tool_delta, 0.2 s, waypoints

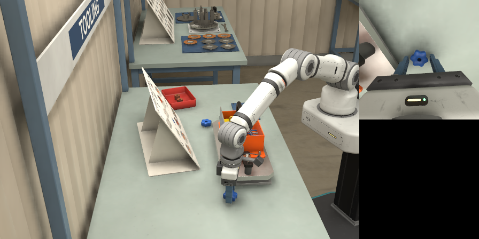R 141 882 1126, 0 100 0, -23 0 -97, 56. Camera 905, -1 47 88, 100 3 0

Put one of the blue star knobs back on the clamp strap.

R500500500500500500460
